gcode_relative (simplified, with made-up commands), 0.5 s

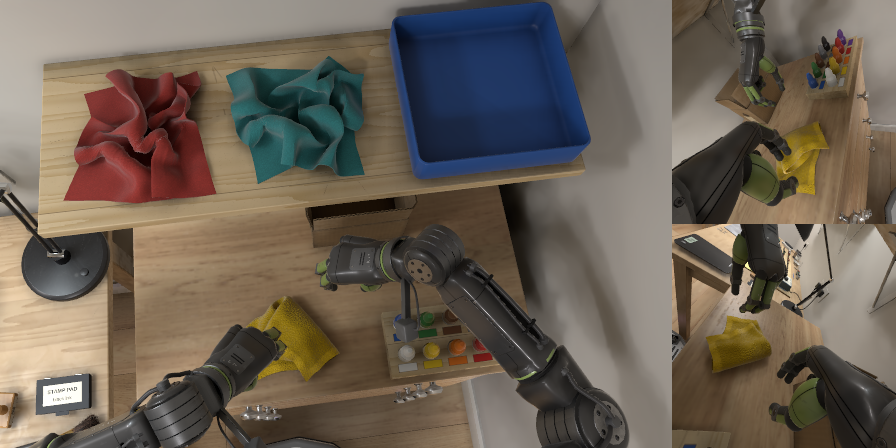R 480 -224 99, 0 0 -100, 39 92 0, 36, tips 15 21 124, 24 72 125, 7 72 125, -10 40 66, -21 39 59. L 383 -60 101, 0 -2 -100, -66 75 -1, 31, tips 15 -24 124, 24 -70 125, 6 -70 125, -10 -40 66, -22 -39 60. Base. Camera 277 -144 1044, 31 -8 -95, -22 -98 1

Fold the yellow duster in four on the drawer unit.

T1 G91 G1 X0.0 Y0.0 Z0.0 A0.0 B0.0 C0.0 S36.1
T2 G91 G1 X1.6 Y5.0 Z-9.6 A0.1 B0.2 C12.0 S14.7
T2 M100 (thumb) 0.2 -2.8 -0.2
T2 M100 (index) 0.0 2.8 -0.4
T2 M100 (middle) 0.0 2.0 -0.1
T2 M100 (ring) -0.4 0.3 -1.0
